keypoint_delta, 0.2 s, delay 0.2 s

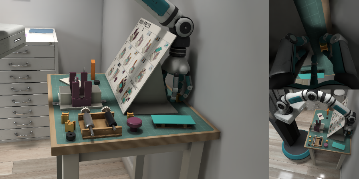R 167 385 988, -1 100 -4, 57 -3 -82, 53, tips 0 -35 147, 34 -11 146, 20 28 147, -20 28 147, -33 -11 146. Base. Camera 411, 3 35 94, 100 -7 0

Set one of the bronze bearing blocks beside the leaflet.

R503500501507500490493501510t500507500i496501500m496495500r504495500l505502500 B500500500
